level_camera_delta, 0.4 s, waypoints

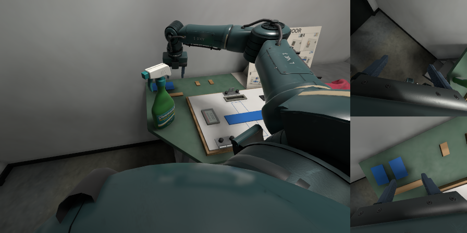R 1 334 577, 1 98 22, 100 -2 1, 66. L -448 110 80, -30 88 36, 78 1 63, 105. Base. Head -31 49. Camera 419, 0 76 65, 100 0 0

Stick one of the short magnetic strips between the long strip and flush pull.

R466532526504480501500 L500499501 B500500500
